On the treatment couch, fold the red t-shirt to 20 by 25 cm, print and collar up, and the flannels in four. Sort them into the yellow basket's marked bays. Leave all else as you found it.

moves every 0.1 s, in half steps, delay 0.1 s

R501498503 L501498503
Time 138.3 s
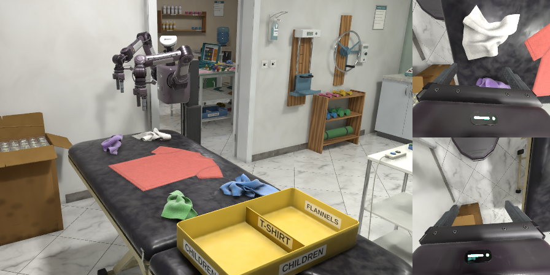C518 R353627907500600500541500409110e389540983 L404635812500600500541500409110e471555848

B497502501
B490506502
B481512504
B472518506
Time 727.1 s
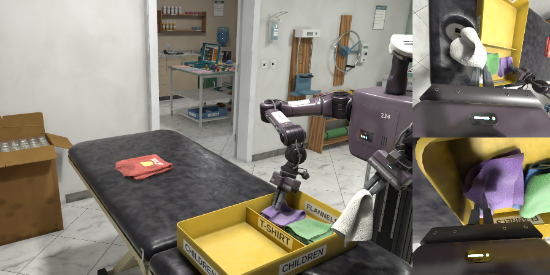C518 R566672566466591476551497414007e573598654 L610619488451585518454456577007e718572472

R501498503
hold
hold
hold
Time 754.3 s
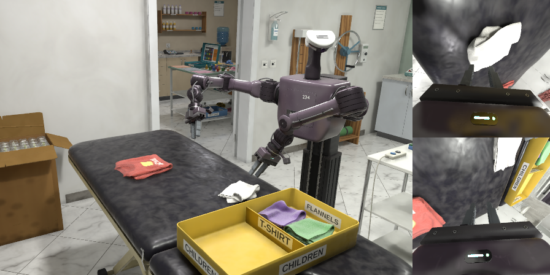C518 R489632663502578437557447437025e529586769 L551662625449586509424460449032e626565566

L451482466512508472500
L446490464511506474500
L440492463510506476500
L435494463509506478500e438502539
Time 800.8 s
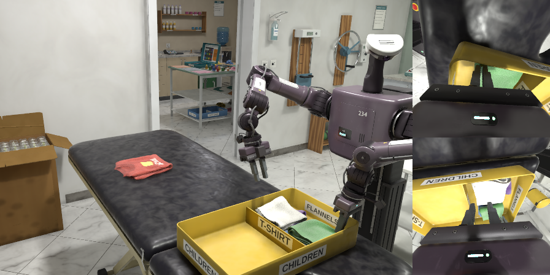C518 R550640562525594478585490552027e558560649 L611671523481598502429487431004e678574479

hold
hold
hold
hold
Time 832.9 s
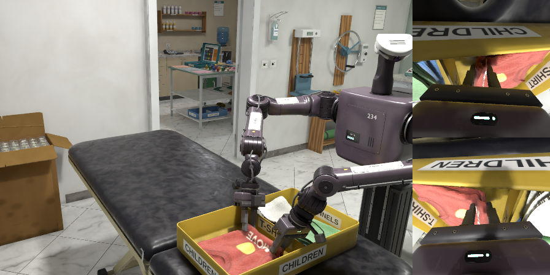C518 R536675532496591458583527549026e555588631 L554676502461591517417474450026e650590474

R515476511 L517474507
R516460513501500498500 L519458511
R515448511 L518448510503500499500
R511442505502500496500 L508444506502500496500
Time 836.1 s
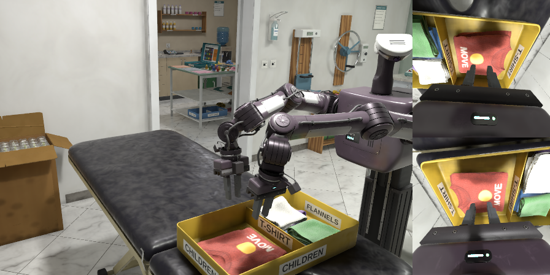C518 R519639522505598482586505551026e574569588 L537639492486598514414495449026e620569511

R458536491490502533484 L477536466476498525484e525508448
R457540488490502533500 L476540466474498524500
R459538489489502530500 L477540468477498523500
R465542491491502527500 L480542472481498520500
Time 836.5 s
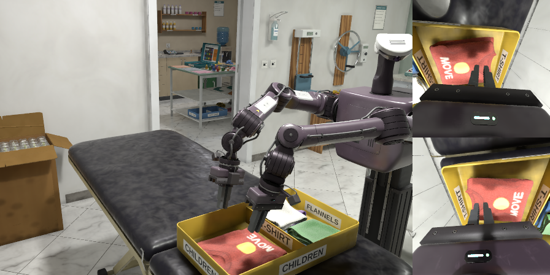C518 R510648519483595475583528549009e567570597 L531647485470595496418472450010e627569499

R467544495492502523497 L482544475484498517496
R472546494495502517500 L483544478487498514500
R476546496496500514495 L487546479489498510495
R482548497498500510500 L489548484493500506500
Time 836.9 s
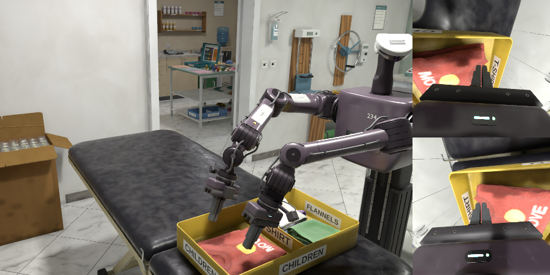C518 R502658517468590471578542546000e564576600 L526657479459590486423457453000e629575494

R485548500 L490550489
R489546500 L492548492499500502500
R492544503 L496544494
R497536503 L500534496
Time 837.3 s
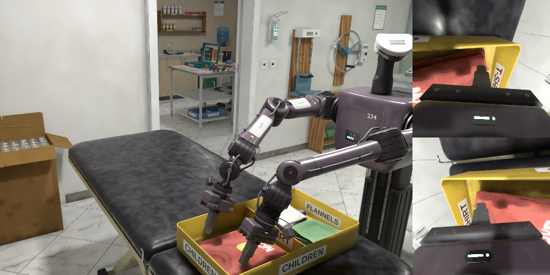C518 R498669516466589470577545546000e565584597 L523669476457589484424455454000e626583496

R500524504 L503526499
R503512503 L504512502
hold
hold
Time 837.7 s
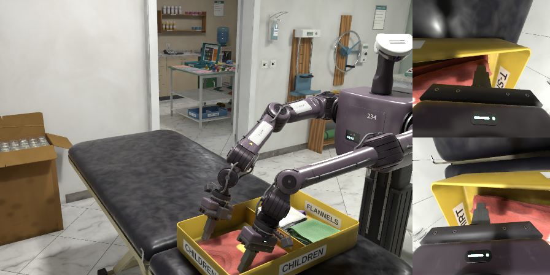C518 R497674516465589470577545546000e566589595 L523674476457589484424455454000e624588498

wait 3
R505496504 L506498502
L507498503
R503496503
hold
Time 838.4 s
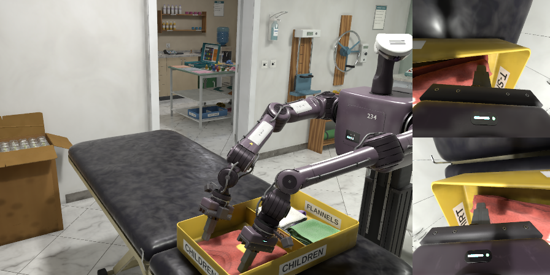C518 R498674516465589470577545546000e567589595 L523674476457589484424455454000e625587498

hold
R504498506
R504500506 L504500502
R504504506 L504504502
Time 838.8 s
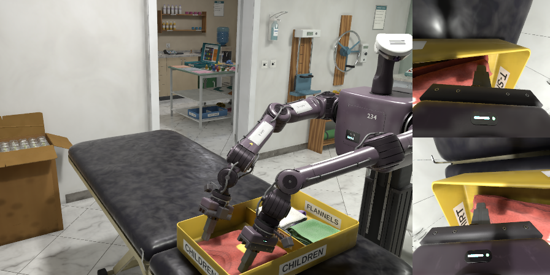C518 R497674516465589470577545546000e567589594 L523674476457589484424455454000e625587498

R504508506 L504508502
R504510506 L504508502
R504510506 L504508502
R504508506 L504508502
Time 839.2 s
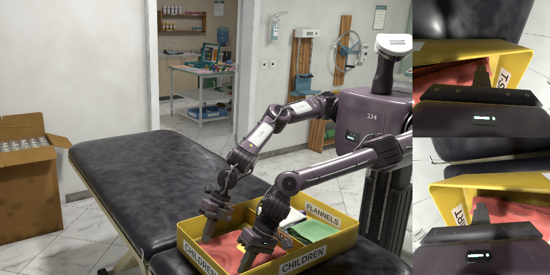C518 R497676516465589470577545546000e567590594 L523675476457589484424455454000e624589499

R505504504 L504506502
hold
hold
hold
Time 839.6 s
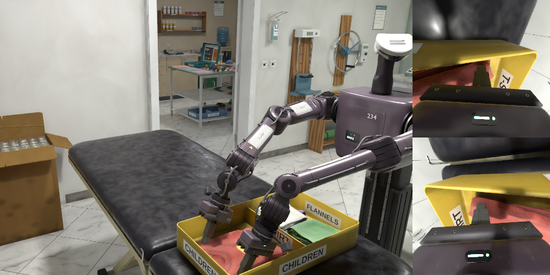C518 R497677516465589470577545546000e567591594 L523677476457589484424455454000e624590500

R504500506 L506498502
R504502506 L506500502
R505502504
R505502504
R507502505 L506500502
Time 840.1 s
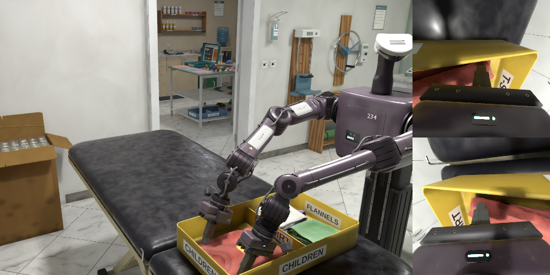C518 R497678516465589470577545546000e568592593 L523677476457589484424455454000e624590500

hold
L506500502
R504498506 L504500502
R505500504
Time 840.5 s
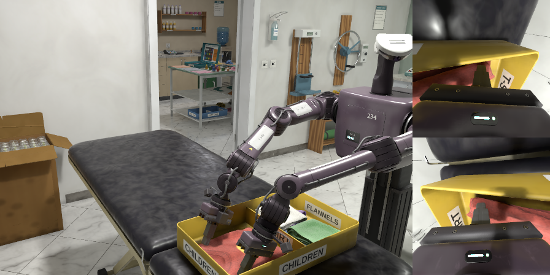C518 R497678516465589470577545546000e567592594 L523678476457589484424455454000e624590500

R505500504 L505500504
hold
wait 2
R505498504 L506500501
R505500504
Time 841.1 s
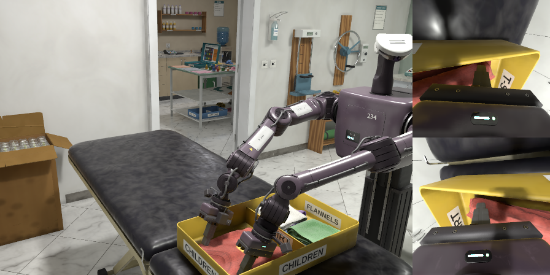C518 R497679516465589470577545546000e568592593 L523678476457589484424455454000e624591500

R505502504 L506500502
L506500502
R504500506
R504500506 L506500502
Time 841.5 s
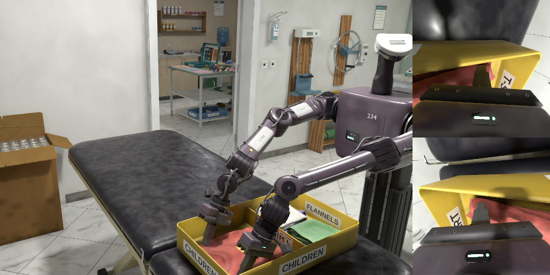C518 R497679516465589470577545546000e568593593 L523679476457589484424455454000e624591500

R506502507 L506502502
hold
hold
R505502504
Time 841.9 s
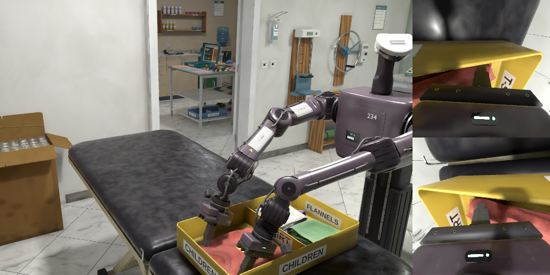C518 R497679516465589470577545546000e568593593 L523679476457589484424454454000e624591500

L504500502
hold
hold
hold
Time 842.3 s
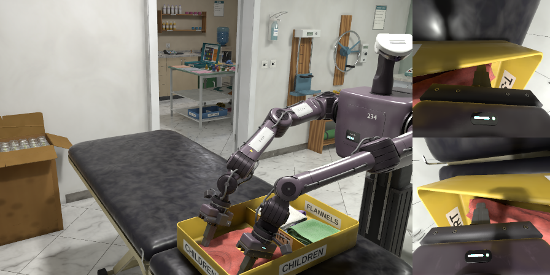C518 R497680516465589470577545546000e568594593 L523679476457589484424454454000e623592501

R505502504
R507502503 L504500506
R508504501 L501500507
R508504501 L501500509
R509502499 L501500509
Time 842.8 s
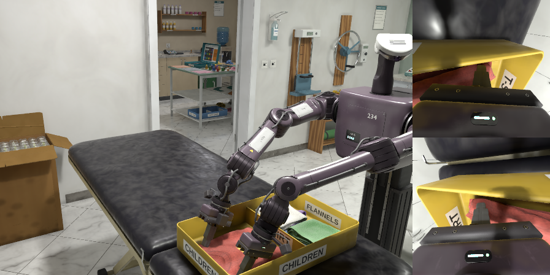C518 R497680516465589470577545546000e569594592 L522679476457589484424454454000e623592501

R510504498 L501500509
R510504498 L500502511
R512502498 L500502511
R512504498 L500500511
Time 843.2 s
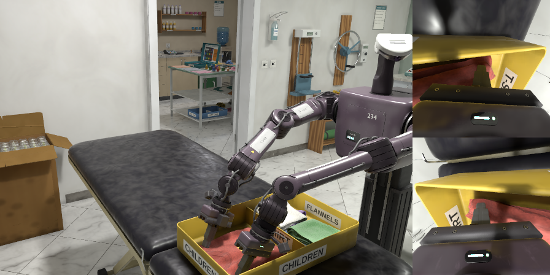C518 R498680515465589470577545546000e570595591 L521679478457589483424454454000e622592503

R512504498 L500502511
R512502498 L500502511
R512502498 L500502511
R510504498 L501504509
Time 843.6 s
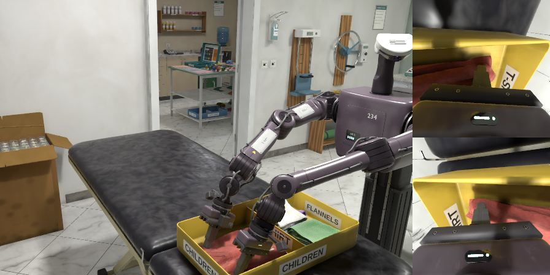C518 R499680514465589470577546546000e570595590 L520679479457589483424454454000e621593504

R510504498 L501502507
R512502498 L503504508
L503504508
R510504502 L503504508
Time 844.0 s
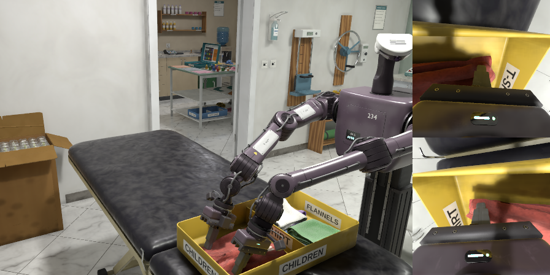C518 R499680512465589470577545546000e572596588 L519680481457589483424454454000e620594506

hold
hold
hold
R507488505 L507488503
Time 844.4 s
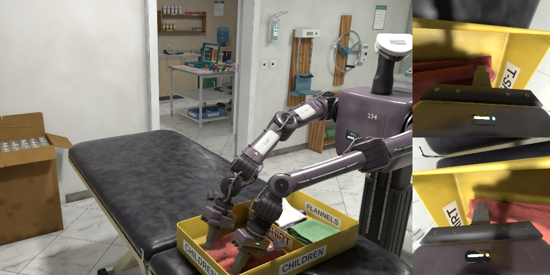C518 R500680512465589470577546545000e572596588 L519680481457589483424454454000e620594507

R508470506 L507470503
R509448508 L512450503
R515432511 L517434507
R520428513 L522428509
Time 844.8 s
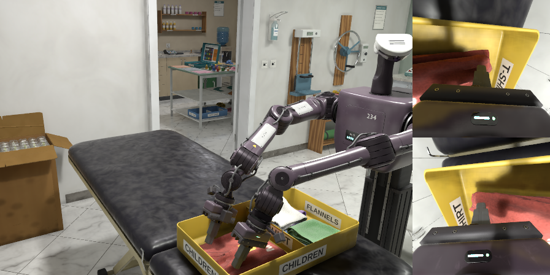C518 R500672512465589470577545546000e569590592 L520672482457589484424454454000e622589503

R525434513499500497500 L526434511501500498500
R529440514501500494500 L527438514505500493500
R530442517503498488500 L528442516508502491500
R533444519505498483500 L531444520512502488500
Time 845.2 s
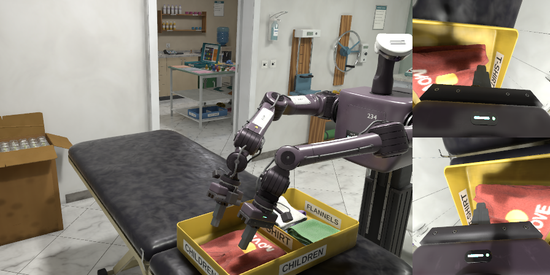C518 R506658515468590470578543546000e564579599 L524658484459590486422458453000e626579497

R539444521508498477500 L538446523518502484500
R547446522510498472500 L543446527522502479500
R550448526509498469500 L545448528524502475500
R550454526510498467500e530482461 L544454530524502475500e472484551
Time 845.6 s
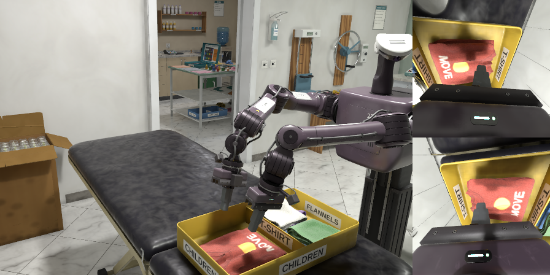C518 R514646519486596475583525549000e565572600 L532646489472596499417475450000e627571497

R547460527510498467500 L543460532523502477500e472486555
R543466521507498473500 L538468527519502480500e474490554
R535474515506500481500e529498462 L531476520515502485500e479496543
R523488512505500489500 L520486513508500491500
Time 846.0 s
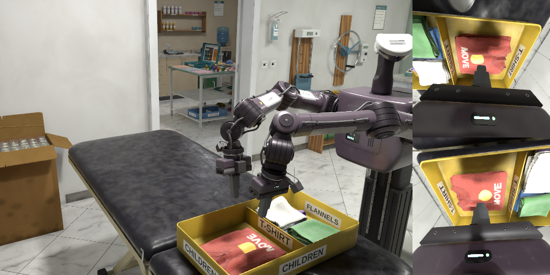C518 R522638523507598481586503551000e571568593 L539638495488598515414497449000e623567506

R511496509 L512496507
hold
hold
hold
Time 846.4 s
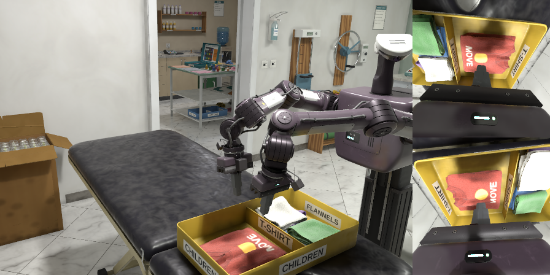C518 R524637524511598483586500551000e573567590 L540637495490598517414501449000e622566509

hold
L509502504
R508502506 L511502505
hold
hold
